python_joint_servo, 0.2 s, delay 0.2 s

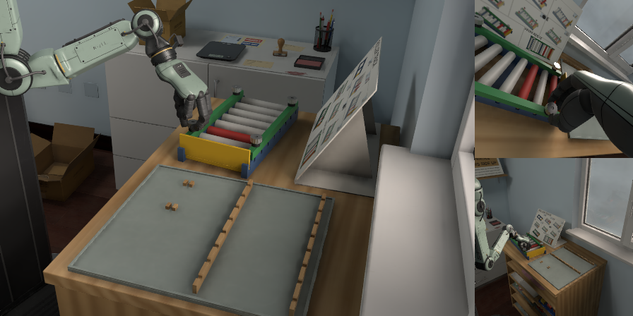R joints -47 -6 119 -28 -89 46, 425 245 85, 0 0 -100, 100 -9 0, 16, tips 13 41 147, 31 78 149, 8 74 147, -14 52 67. Torso joints 758. Base. Camera 1153 -717 668, -45 74 -49, 84 54 4
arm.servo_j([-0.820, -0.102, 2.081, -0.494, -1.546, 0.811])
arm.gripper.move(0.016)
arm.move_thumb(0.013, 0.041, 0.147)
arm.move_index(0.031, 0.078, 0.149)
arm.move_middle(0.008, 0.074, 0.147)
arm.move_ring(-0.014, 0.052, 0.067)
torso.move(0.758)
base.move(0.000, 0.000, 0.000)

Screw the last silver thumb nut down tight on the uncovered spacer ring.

arm.servo_j([-0.824, -0.093, 2.076, -0.496, -1.550, 0.816])
arm.gripper.move(0.017)
arm.move_thumb(0.012, 0.040, 0.147)
arm.move_index(0.031, 0.079, 0.149)
arm.move_middle(0.008, 0.075, 0.147)
